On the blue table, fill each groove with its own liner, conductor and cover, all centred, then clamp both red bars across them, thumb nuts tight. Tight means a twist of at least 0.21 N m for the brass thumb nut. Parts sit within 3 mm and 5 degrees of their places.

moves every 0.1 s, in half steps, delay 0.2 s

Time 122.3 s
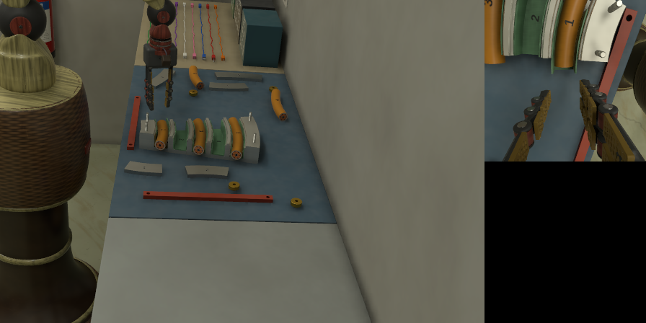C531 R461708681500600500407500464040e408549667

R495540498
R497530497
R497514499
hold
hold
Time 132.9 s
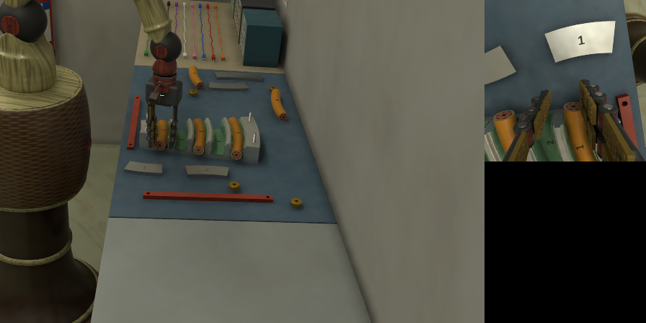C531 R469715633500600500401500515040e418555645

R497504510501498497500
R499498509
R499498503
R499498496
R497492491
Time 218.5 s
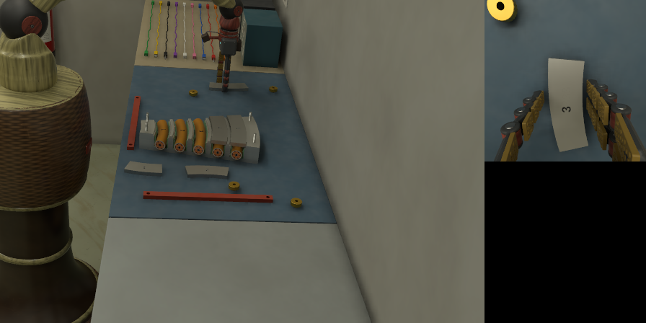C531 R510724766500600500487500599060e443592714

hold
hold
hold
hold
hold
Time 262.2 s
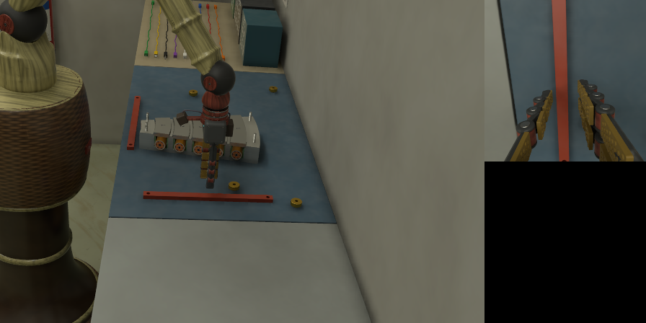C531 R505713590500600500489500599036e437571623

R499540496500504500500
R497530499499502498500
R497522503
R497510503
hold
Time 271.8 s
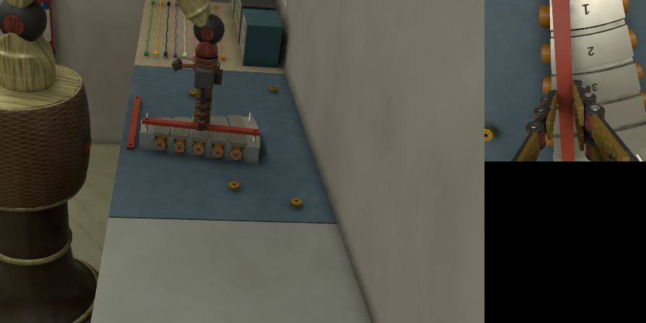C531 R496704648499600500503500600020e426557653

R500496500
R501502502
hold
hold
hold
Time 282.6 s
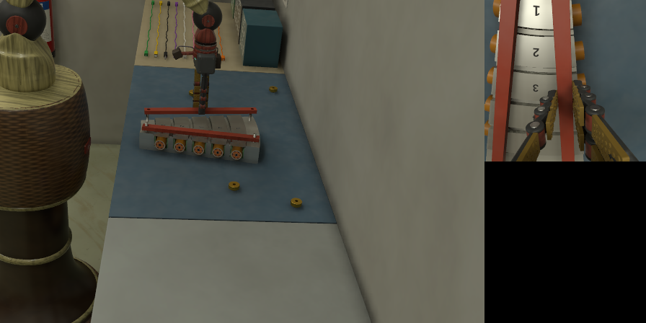C531 R494703672500600500479500598020e425557663

R499498496
hold
R498498501
R496498501
hold
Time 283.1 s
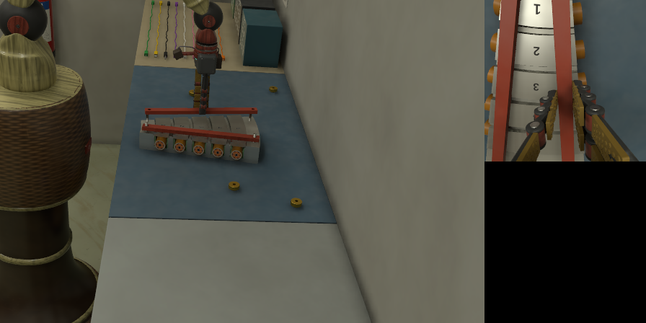C531 R494703671500600500479500598020e425556663

R494498502
R492498501
hold
R492498496
R493498494
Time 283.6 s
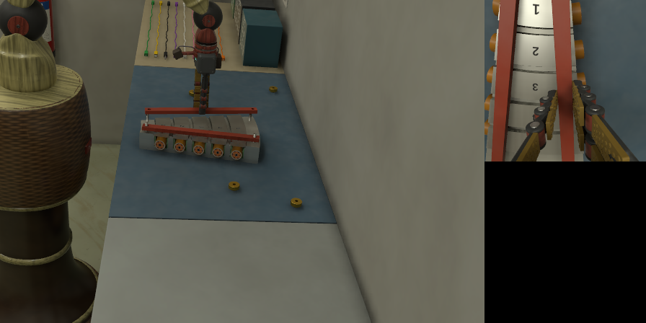C531 R494703672501600500479500598020e424556664

R495498493
R500498494
hold
R504496499
R502498499
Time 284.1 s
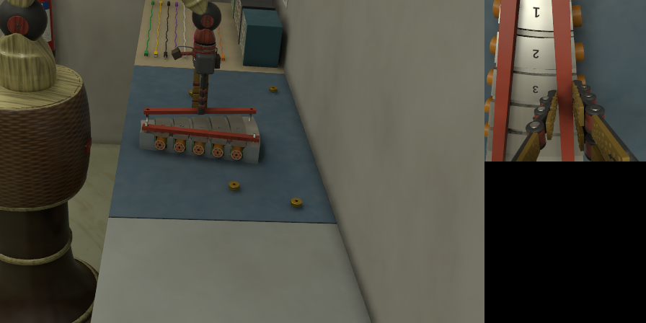C531 R493704671500600500479500598020e424556663

R502504499499500498500
hold
hold
R502492499
hold
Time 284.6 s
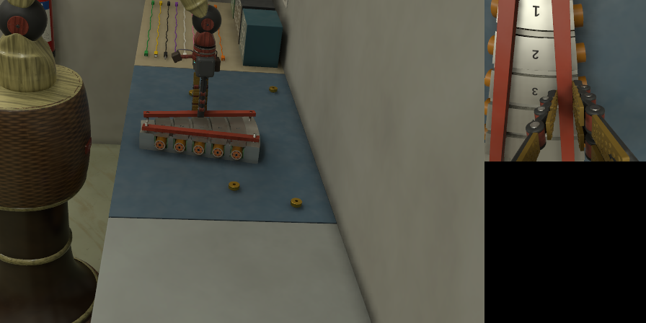C531 R493706671500600500479500598020e426557663

hold
R502502499
R502510499
R502512499
R502508499
R502502499
R502502499500500500510
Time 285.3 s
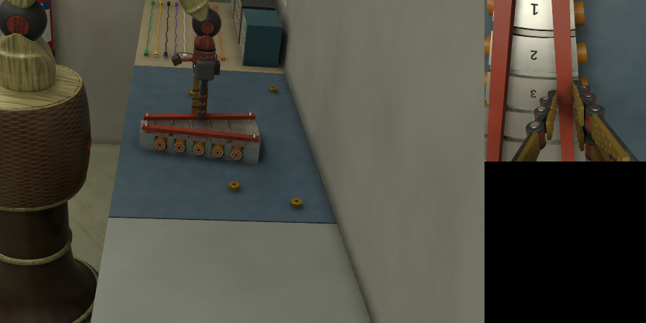C531 R493709671500600500479500598020e427559664

R502502499500500500508
hold
hold
hold
hold
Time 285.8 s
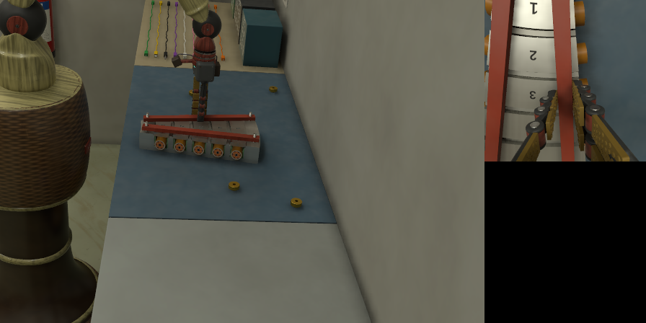C531 R493709671500600499479500598020e428559664

hold
hold
R496466500500500500517
R496438506500494500500
R493434543501468497500
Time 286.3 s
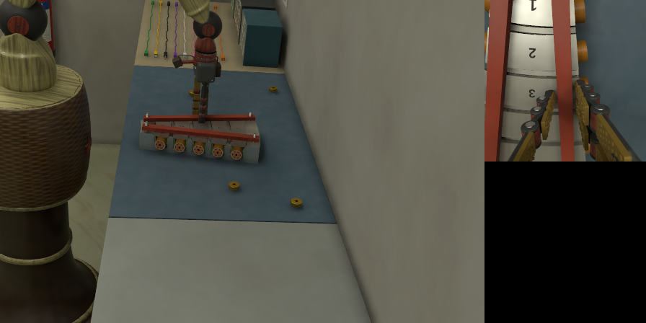C531 R494710671500600500479500598028e428560664

R485458585502440499500
R484480613500420500500
R486492616500410500500
R482498613501406502500
R483496609503404501500
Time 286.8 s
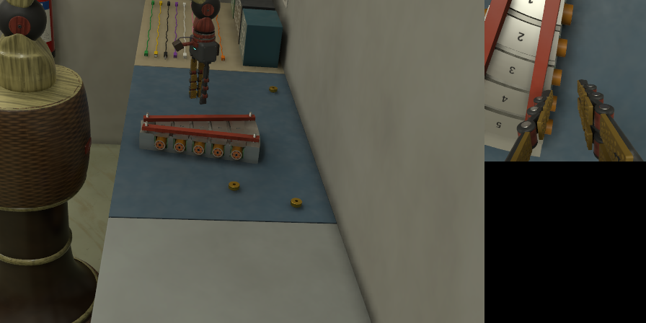C531 R492699686501600500446501584038e421554669

R484496606503404501500
R482496607503404501500
R483496609503404501500
R484498611504404500500
R484512611504408500500
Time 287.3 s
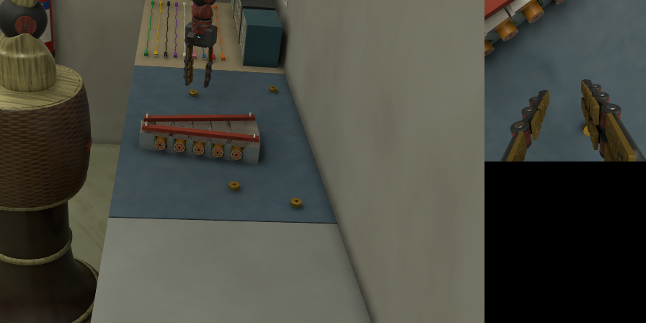C531 R488699714500600499401500517045e421557682

R482528605502414499500
R485552585502434499500
R489568557502456499500
R493570528503478501500
R496556508
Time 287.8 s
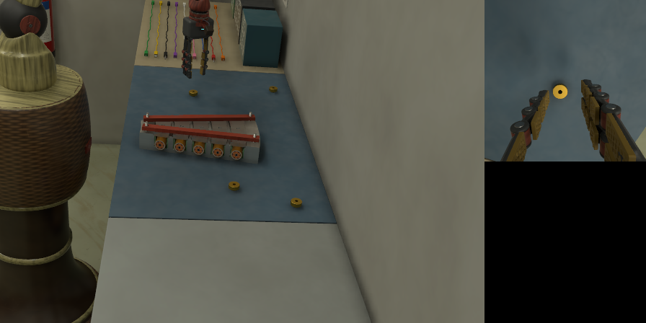C531 R484705741500600499417499445045e423563697

R497530499
hold
hold
hold
R499498498
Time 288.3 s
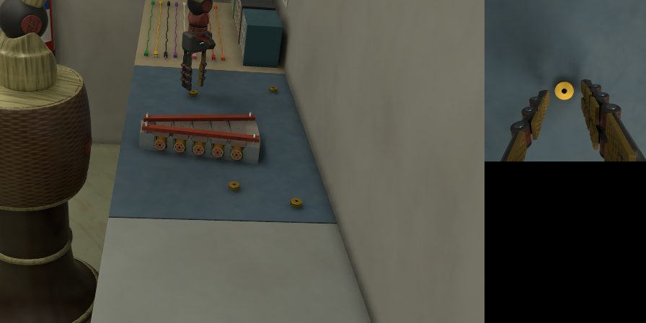C531 R484717745499600500422499437045e427570702

R501508497
R502526499
R500536500
R498532501
R497518499
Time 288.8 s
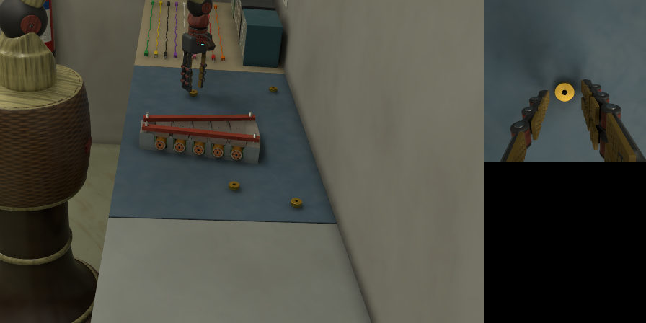C531 R484719745499600500422499437045e429572703

R497506497501500497500
hold
hold
R499494498500500500474
hold
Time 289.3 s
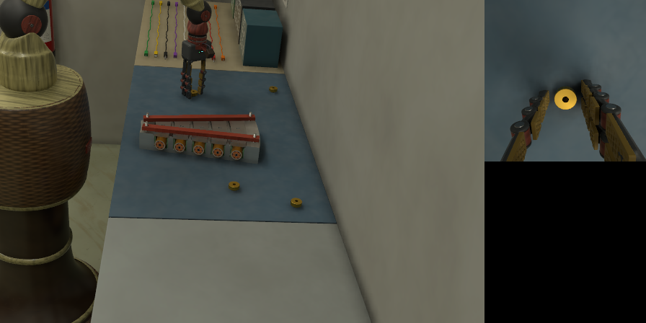C531 R484725745500600500422500437045e430575704

hold
hold
R497496499
hold
hold
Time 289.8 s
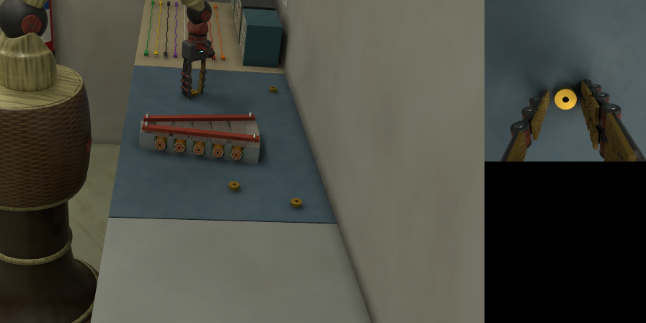C531 R484724745500600500422500437044e431575704

hold
hold
hold
hold
hold
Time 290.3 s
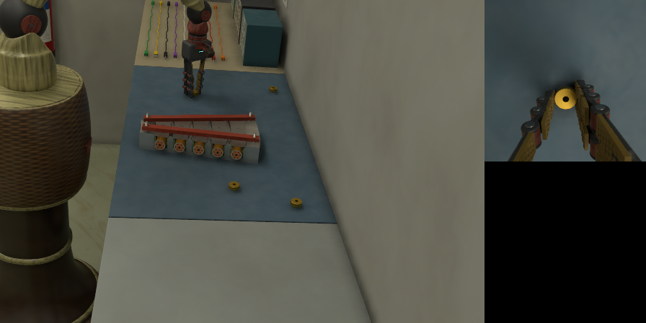C531 R484724746500600500422500437028e430575704

R499480498
R499452498
R499416496502498499500
R495394491500494500500
R492386479500490500500
R489390464498488501500
R481408439499488503500
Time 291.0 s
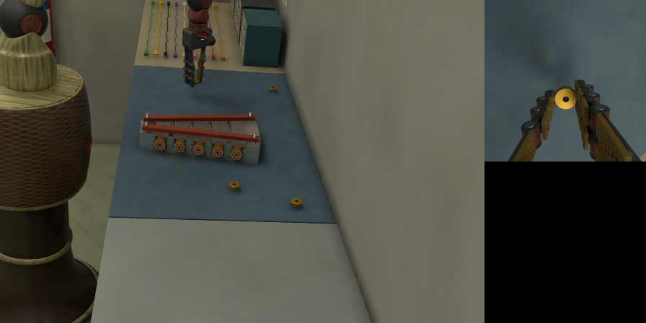C531 R484711745501600501423501436028e425567700

R475428415499486503500
R470454398500484500500
R467474389498484501500
R466490385498484501500
R466496385498484501500
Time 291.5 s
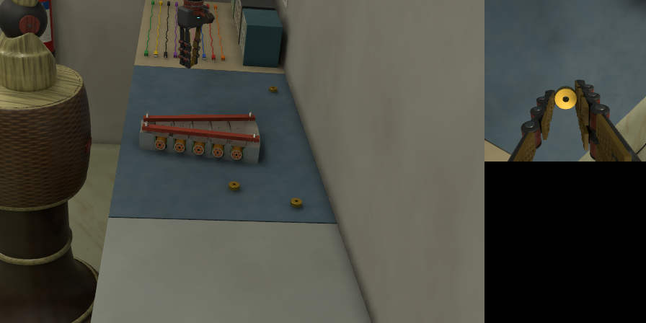C531 R479690726501600501433501426028e410551682

R466498385498484501500
R466498385498484501500
R466498385498484501500
R466498385498484501500
R466496385497484499500
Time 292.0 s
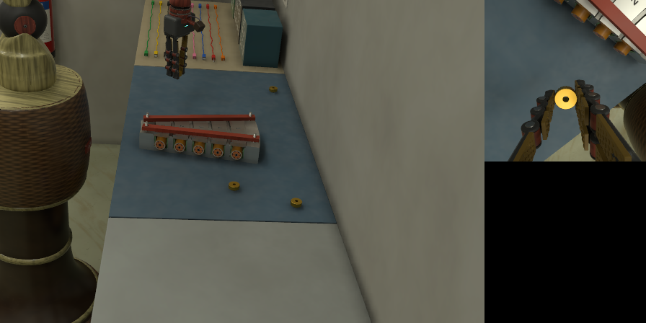C531 R472689700500600501442501418028e403546671

R464498385497484499500
R464498385498484501500
R466498385496486501500
R467500389496488501500
R469506399497488499500
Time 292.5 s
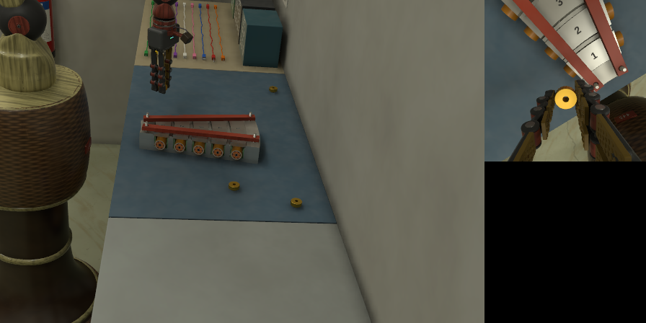C531 R463689672501600502455502411028e393543660

R474514420498492501500
R483520449496494501500
R492520473
R496512489
hold
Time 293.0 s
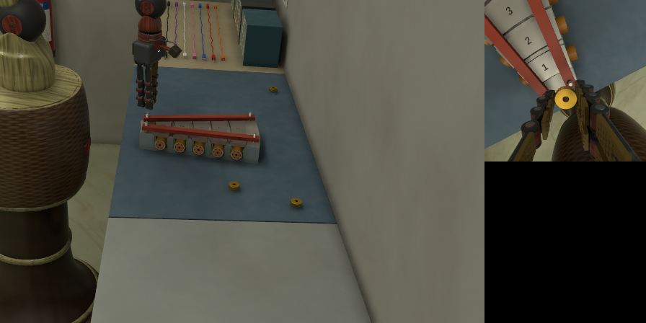C531 R457692650500600501462501407028e390543655

hold
hold
hold
hold
R500524500
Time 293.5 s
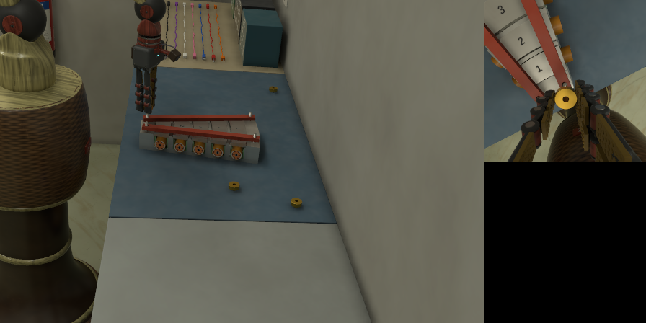C531 R457694649500600500463500407028e391544655

R498546501
R496550501
R499530498
R497518499
R497512497
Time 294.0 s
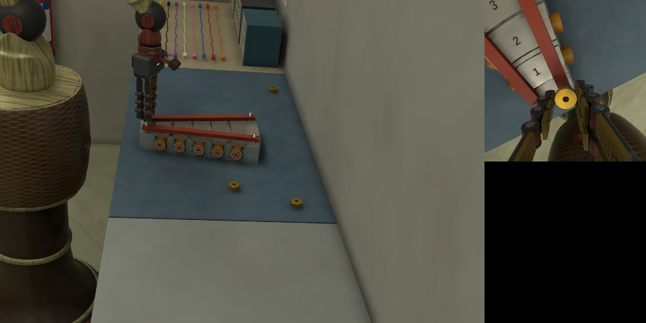C531 R457701649499600500463500407028e398546654

hold
hold
R497504499
hold
R496502501
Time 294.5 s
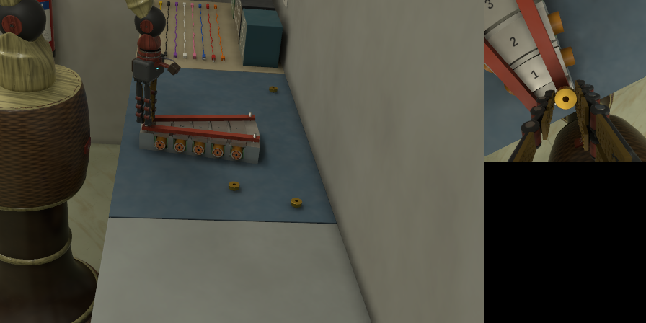C531 R457703649500600500463500407028e400547654

hold
R494502502
hold
R494502500
R493502498
R492502496
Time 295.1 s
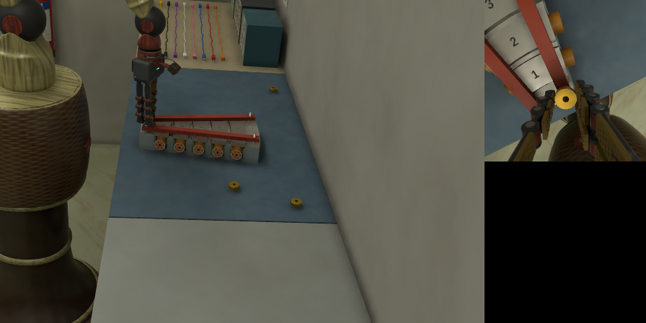C531 R457703649500600500463500407027e400547654

R494502496
R496502495
R499502496
hold
R502502499
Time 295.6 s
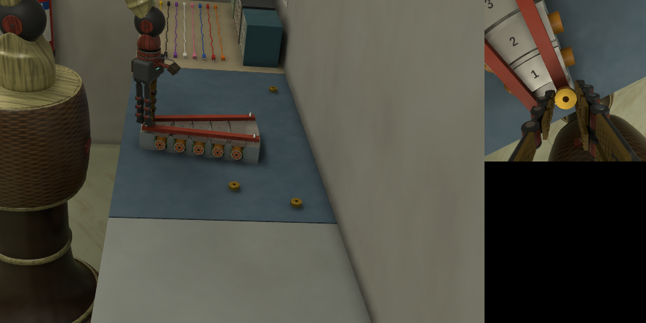C531 R457703649500600500463500407027e400547654

R500502500
R501502502
R496502501
hold
R494504500
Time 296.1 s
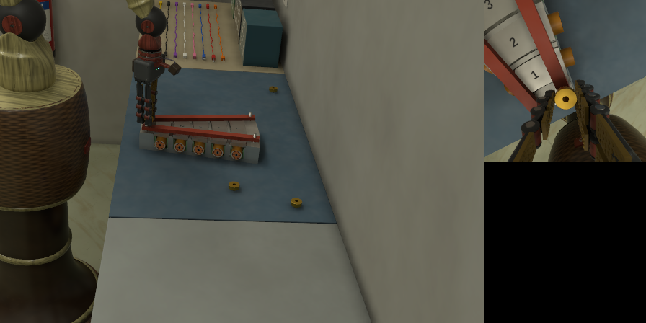C531 R457703649500600500463500407027e400547654

R495506498
hold
hold
R494504500
R493502498
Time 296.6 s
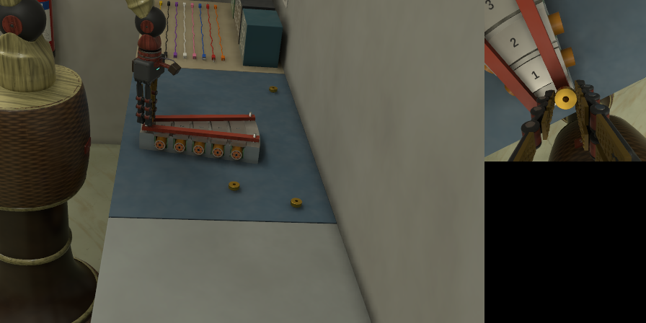C531 R457704649500600500463500407027e400547654

R492502496
R492502495
R490502497
R489502500
R493502503
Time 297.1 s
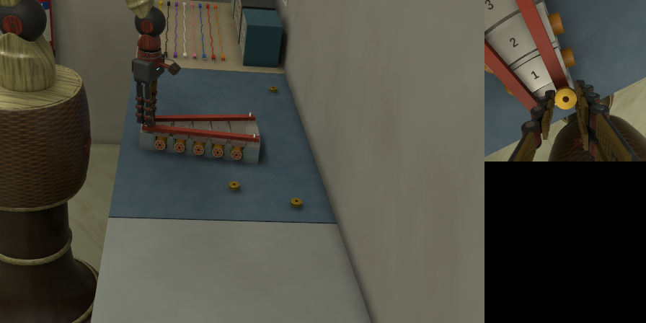C531 R457704649500600500463500407027e400547654

R496502506
R500500504
R503496503
R504496500
R506496500
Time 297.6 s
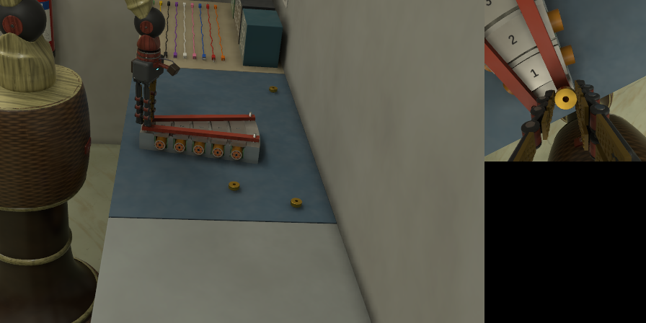C531 R456704649500600499463499407027e400548654

R505496496
R504496494
R504496492
R502496493
R500496494
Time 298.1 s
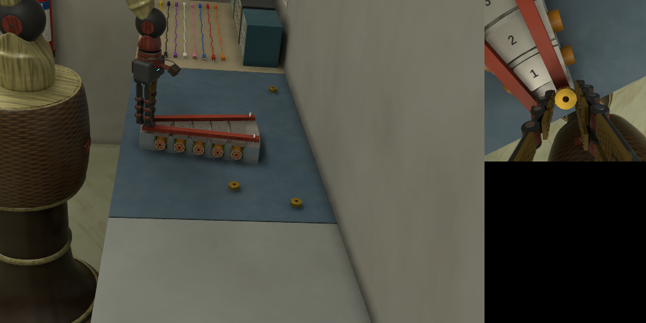C531 R457704649499600500463500407027e401548654

R499496496
R499498498
R500500500
hold
hold
